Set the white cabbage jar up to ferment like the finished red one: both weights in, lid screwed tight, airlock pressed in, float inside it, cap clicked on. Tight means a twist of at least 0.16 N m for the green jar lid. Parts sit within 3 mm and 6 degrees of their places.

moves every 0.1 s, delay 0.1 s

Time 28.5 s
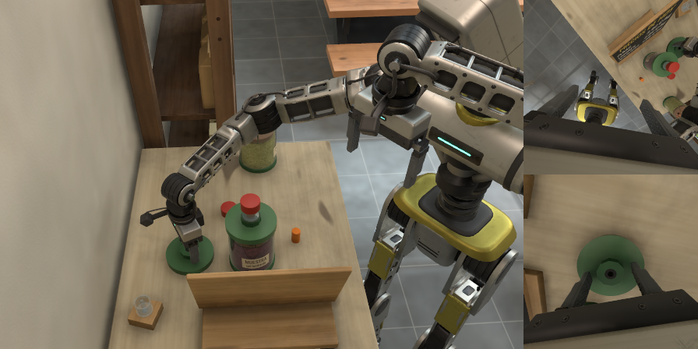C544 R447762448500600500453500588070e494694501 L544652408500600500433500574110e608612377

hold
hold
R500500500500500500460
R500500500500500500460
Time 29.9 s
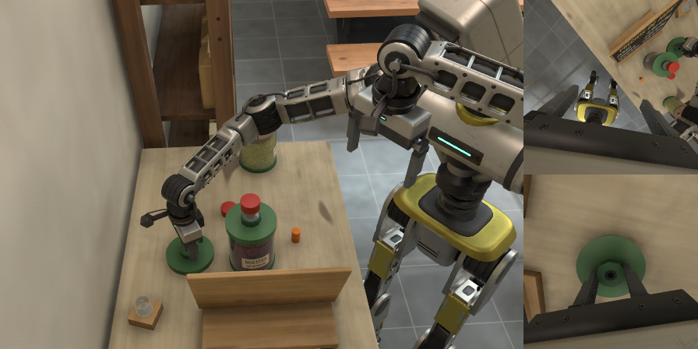C544 R447763448500600500453500588044e494695501 L544652408500600500433500574110e608612377

R505465525500483500500
R509461538500475500500
R510458546500469500500
R511459548500466499500
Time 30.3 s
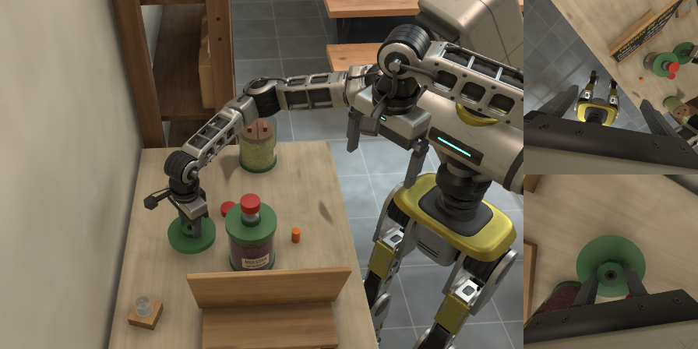C544 R450749458499600501433499574044e495688514 L544652408500600500433500574110e608612377

R512461549500464499500
R513464549500464499500
R515467549500463500500
R516471549500463500500
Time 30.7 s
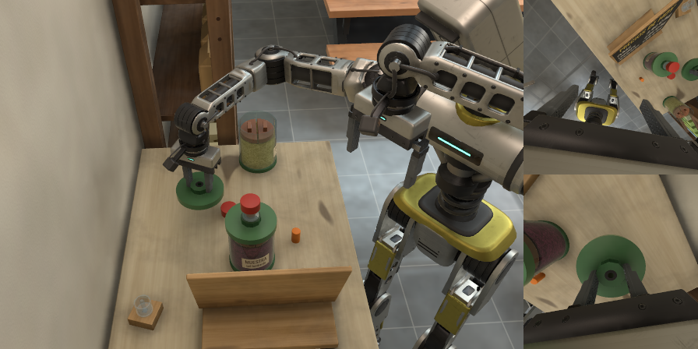C544 R455732479499600500405499530044e502678534 L544652408500600500433500574110e608612377

R517475551500464499500
R519479553500464499500
R520483555500463500500e539477532
R521486557501463500500
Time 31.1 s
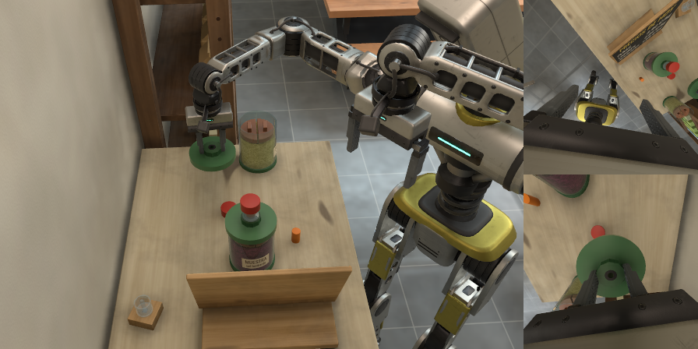C544 R462721501500600499403499476044e516667550 L544652408500600500433500574110e608612377

R521488558501465500500
R521490558500467499500
R518494552500472499500
R514499544500478500500
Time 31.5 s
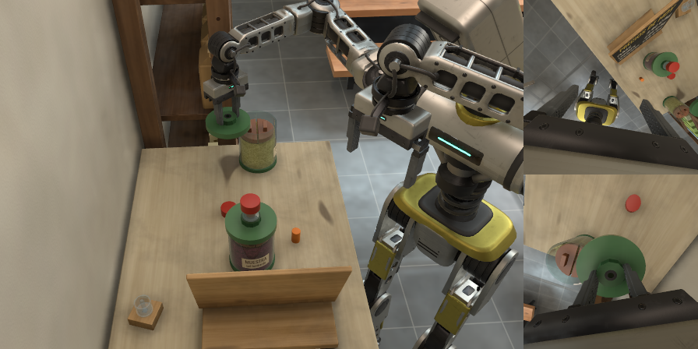C544 R472716526500600500428499430044e535658561 L544652408500600500433500574110e608612377

R509506528501486500500e518500506
R505511513501493500500
R501510503
R500506501
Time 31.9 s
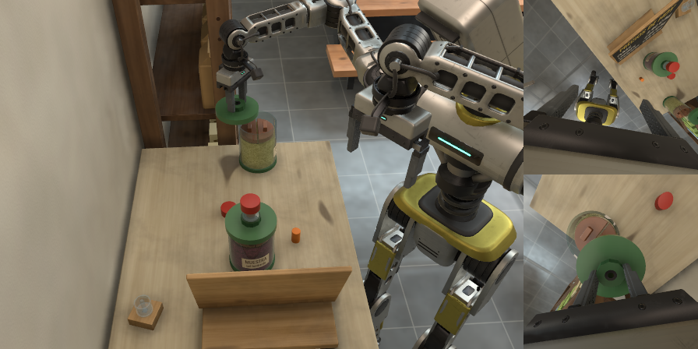C544 R476718539500600500446500416044e544657564 L544652408500600500433500574110e608612377

R500503500
hold
hold
hold
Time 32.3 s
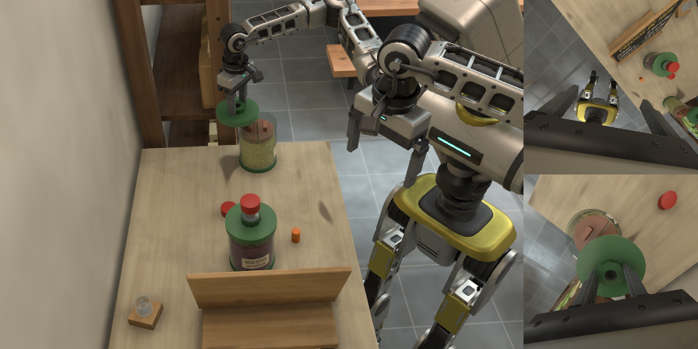C544 R476720540500600500446500416044e544657564 L544652408500600500433500574110e608612377

R511502498
R523504496
R530505495
R530507495
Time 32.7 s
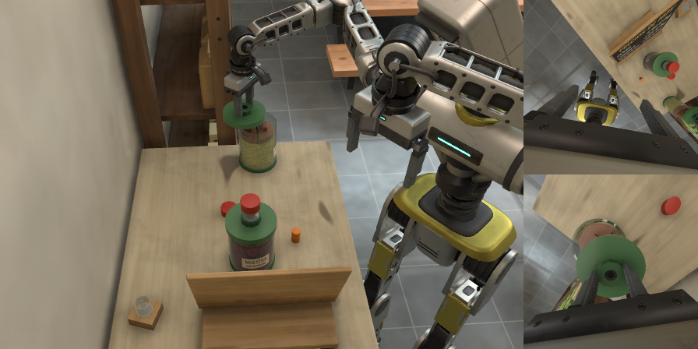C544 R483721539499600500446500416044e548656565 L544652408500600500433500574110e608612377

R521512497
R510516499
R502512499
R500507500
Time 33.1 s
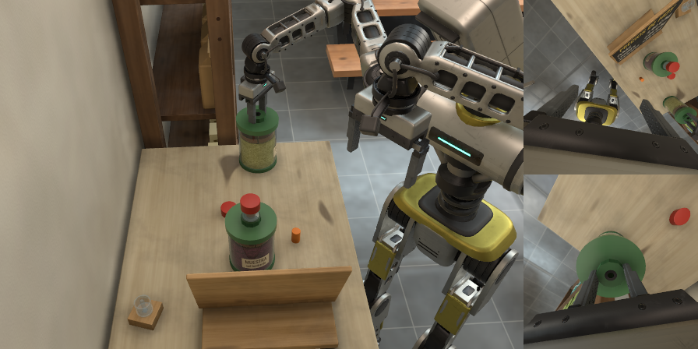C544 R490726537500600500446500416044e555654566 L544652408500600500433500574110e608612377

hold
hold
hold
R500502500500513500500e500504501
R500502500500527500500
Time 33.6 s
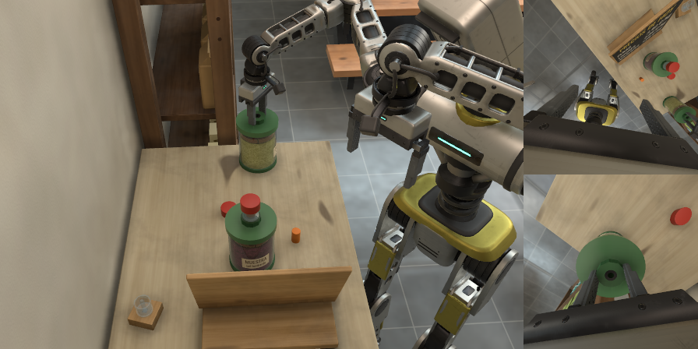C544 R490727537500600500446500416044e554654566 L544652408500600500433500574110e608612377

R500502500499540500500
R500502500499549500500
R500502500499553500500e500496499
R500502500499554500500
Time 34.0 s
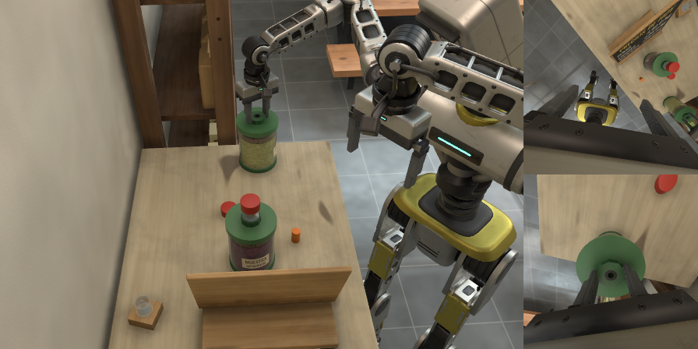C544 R490727537500600500410500456044e554653566 L544652408500600500433500574110e608612377

R501502500499554500500e500497499
R501502500499554500500
R501502500499555500500
R501502500500555500500e499496499
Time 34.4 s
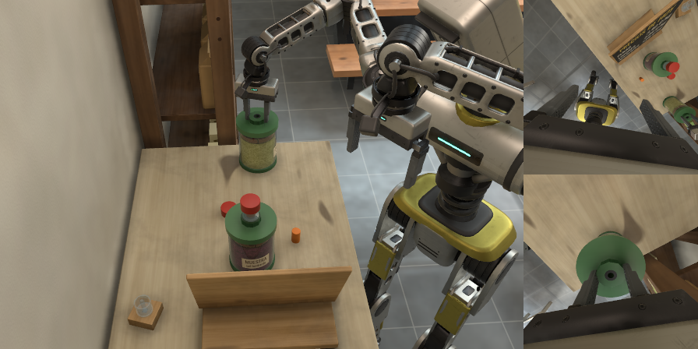C544 R490727537500600500406500534044e553652565 L544652408500600500433500574110e608612377

R501502500500554500500
R501502500500554500500
R501502500500554500500e498496498
R501502500500554500500
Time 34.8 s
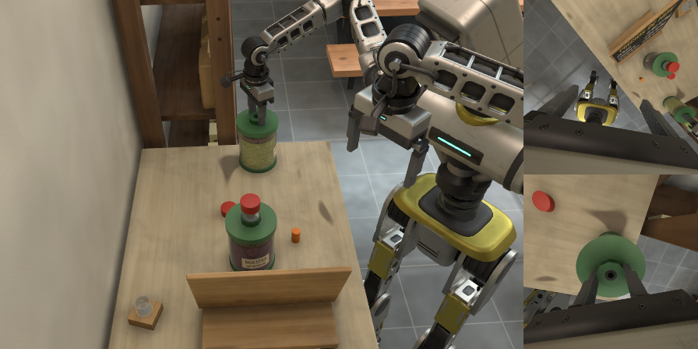C544 R490727537500600500460500592044e553649565 L544652408500600500433500574110e608612377

R501502500500554500500
R501502499500554500500e499495498
R501502499500555500500
R501502499500555500500
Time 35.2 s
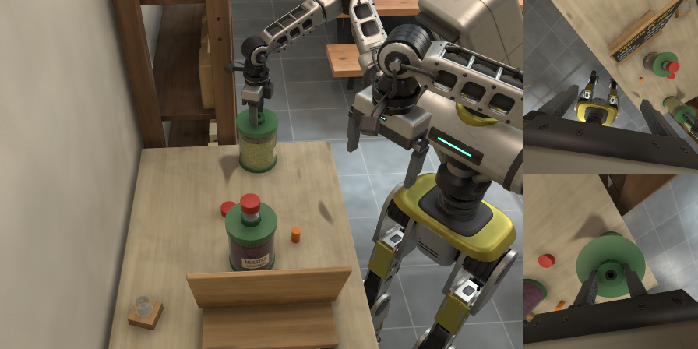C544 R490728537500600500539500592044e552647564 L544652408500600500433500574110e608612377

R501502499500554500500e498494498
R501502499500554500500
R501502499500554500500
R501502499500554500500e498494497
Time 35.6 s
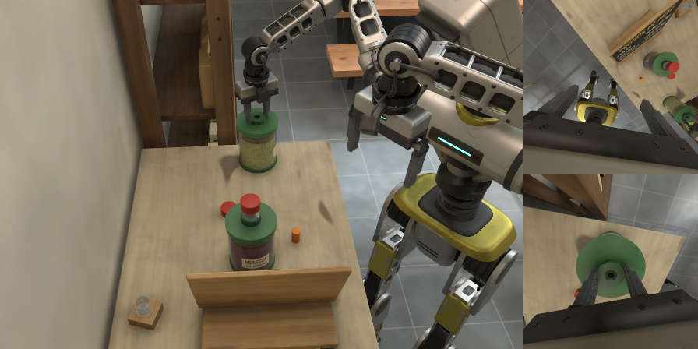C544 R490728538500600500594500535044e551644563 L544652408500600500433500574110e608612377

R501502499500554500500
R501502499499552500500
R501502499499544500500
R501502499500534500514e498496498
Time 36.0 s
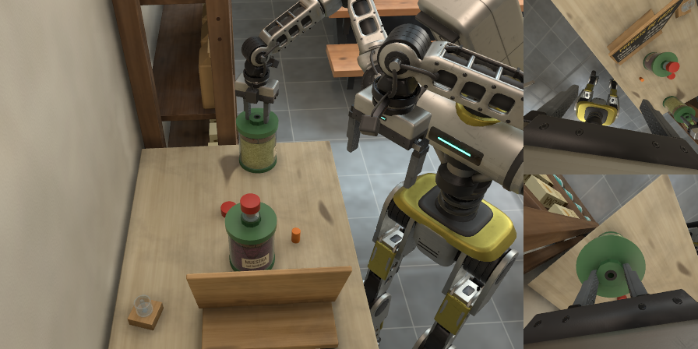C544 R490728538500600500591500458044e550640561 L544652408500600500433500574110e608612377

R500501499500520500500
R500500499499505500500
R500499499499489500500
R500499500500477500500
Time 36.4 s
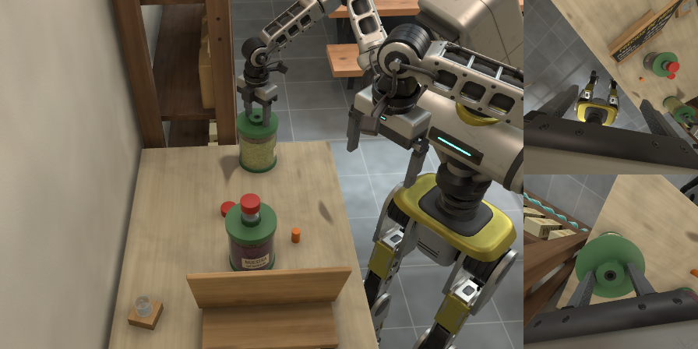C544 R490728537500600500573500432058e550639560 L544652408500600500433500574110e608612377

R500500500500465500500
R500500500500456500500e503508504
R500500500500452500500
R500500500500452500500
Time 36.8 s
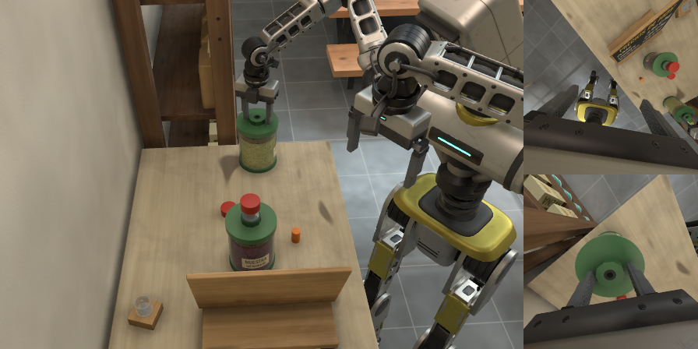C544 R490728537500600500597499475058e551641561 L544652408500600500433500574110e608612377

R500500500500452500500e503507504
R500500500500452500500
R500500500500452500500
R500500500500452500500e503507503
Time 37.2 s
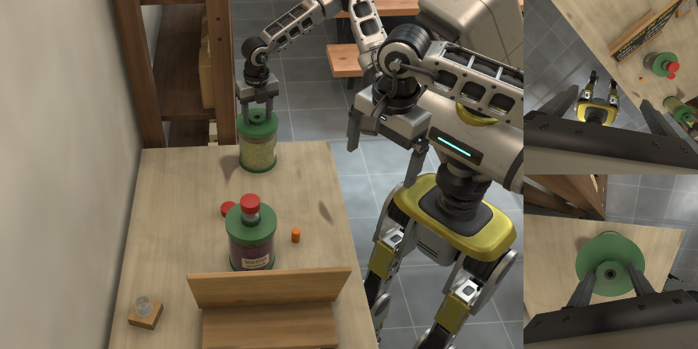C544 R490728537501600500589500545058e551645563 L544652408500600500433500574110e608612377

R500500500500452500500
R500500500500453501500
R500500500500460500500
R500500500500470500460
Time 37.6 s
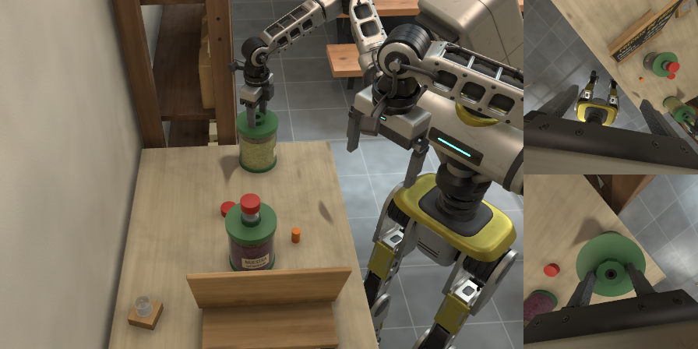C544 R490728537500600500537500593058e552647564 L544652408500600500433500574110e608613378

R499500500500484500460e501505502
R499500500500495500460
R499500500500499500490
R499500500500500500490
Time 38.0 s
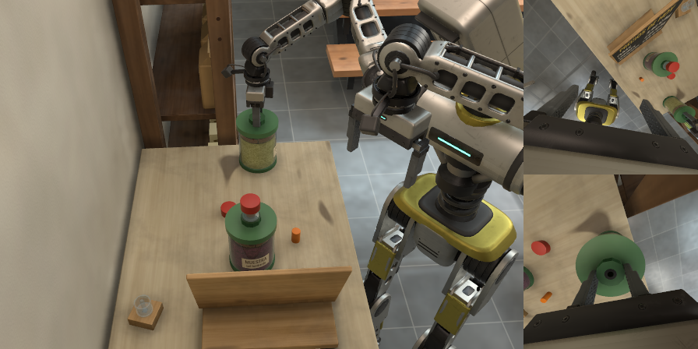C544 R491728537500600500510500600046e553648564 L544652408500600500433500574110e608612378

R499500500500500500490
hold
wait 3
R499503499500512500500
R499505499500524500500
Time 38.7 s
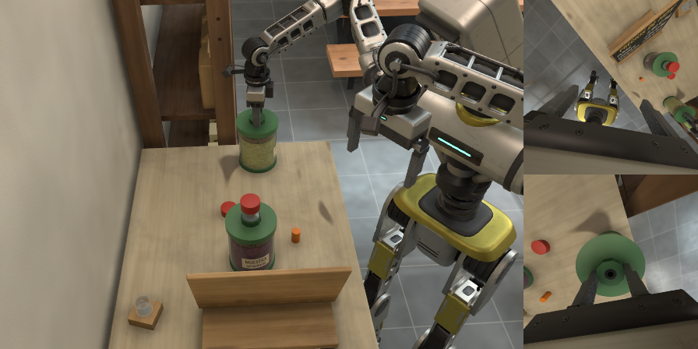C544 R491728537500600500511500599046e553648564 L544652408500600500433500574110e608612378

R499506500500535500500
R499506500500543500500e498497499
R499506500500547500500e498498499
R500506500500546500500e497496498
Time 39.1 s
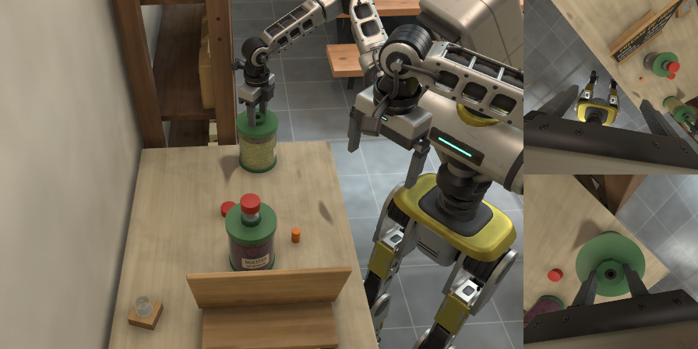C544 R490728537500600500561500579046e552647564 L545652408500600500433500574110e608612377

R500506500500539500500e498496498
R500506500500531500500e498497499
R500506501500524500500
R500506501500519500500
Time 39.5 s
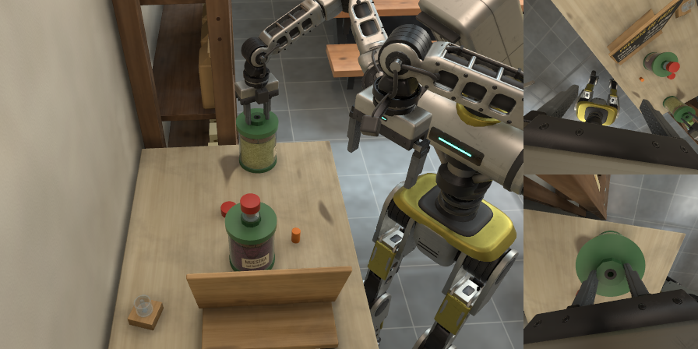C544 R490728537500600500593500538046e551645563 L545652408500600500433500574110e608612377

R500506501500518500500
R500506501500517500500
R500506501500517500500
R501506501500517500500
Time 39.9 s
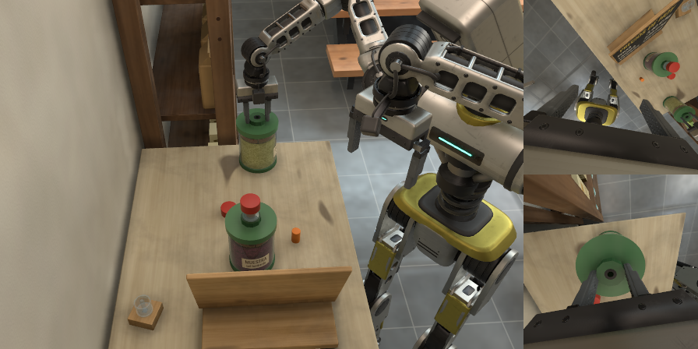C544 R490728537500600500599500514046e551644562 L545652408500600500433500574110e608612377

R501506501500513500500
R501506501500509500500
R501506501500508500500
R501506501500508500500
